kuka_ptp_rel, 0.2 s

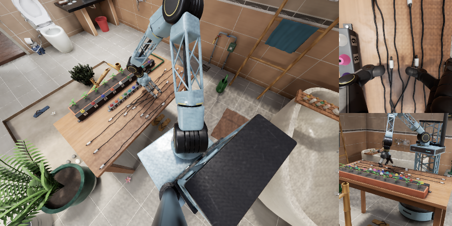R joints 36 46 40 112 -60 50 -146, 653 -115 53, -4 -24 -97, -99 -15 8, 48, tips 0 -37 158, 30 125 156, 0 34 160, -30 124 158. Torso joints 496. Base. Camera -8 163 830, 39 -30 -87, -61 -79 0

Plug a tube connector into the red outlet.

PTP_REL {A1 -0.05, A2 0.89, A3 -0.20, A4 0.72, A5 -3.42, A6 -1.68, A7 -3.95}
GRIP(39.5)
SET_thumb({thumb_x 0.0, thumb_y 6.5, thumb_z -0.2})
SET_middle({middle_x 0.0, middle_y -6.3, middle_z -0.1})
